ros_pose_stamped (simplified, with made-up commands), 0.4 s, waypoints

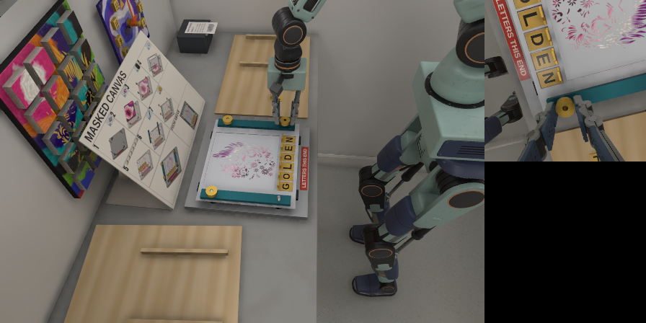R 445 5 82, 0 0 -100, 100 0 0, 29. Base. Camera 429 731 799, 13 -61 -78, -99 -13 -6
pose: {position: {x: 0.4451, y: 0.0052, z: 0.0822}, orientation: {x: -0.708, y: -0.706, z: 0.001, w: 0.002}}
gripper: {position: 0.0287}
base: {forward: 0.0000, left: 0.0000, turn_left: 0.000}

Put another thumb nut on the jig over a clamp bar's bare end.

pose: {position: {x: 0.4444, y: 0.0052, z: 0.0802}, orientation: {x: -0.708, y: -0.706, z: 0.001, w: 0.002}}
gripper: {position: 0.0194}
base: {forward: 0.0000, left: -0.0003, turn_left: 0.000}
